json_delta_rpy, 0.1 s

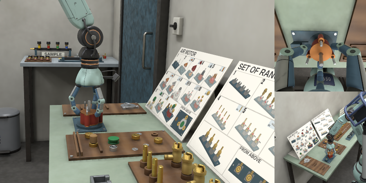R 364 30 51, 1 -1 -100, -50 -87 0, 62, tips 0 -37 146, 35 20 146, -35 20 146. Base. Camera 225 -1052 364, 27 94 -22, 96 -26 4

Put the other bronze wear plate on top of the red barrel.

{"arm": {"grip": 0.55, "thumb": {"thumb_x": 0.0, "thumb_y": -8.9, "thumb_z": 0.1}, "index": {"index_x": 4.9, "index_y": 2.6, "index_z": 0.0}, "middle": {"middle_x": -4.7, "middle_y": 3.6, "middle_z": 0.0}}}
